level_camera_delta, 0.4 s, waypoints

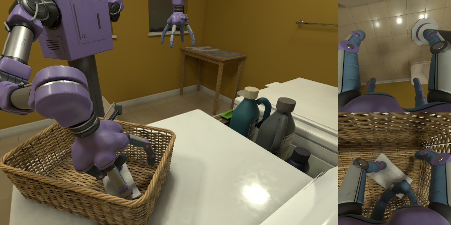R -120 396 364, 27 95 14, 47 0 -89, 68, tips 0 -45 179, 84 0 179, 0 43 178, 26 0 114. L 57 201 1339, 0 100 0, -36 0 -93, 195, tips 0 110 179, 110 0 179, 0 -110 179, -110 0 179. Camera 427, 1 48 88, 100 -1 0

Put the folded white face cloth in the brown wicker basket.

R500493500500500500502t500500500i500500500m500502500r500500500 L500500500
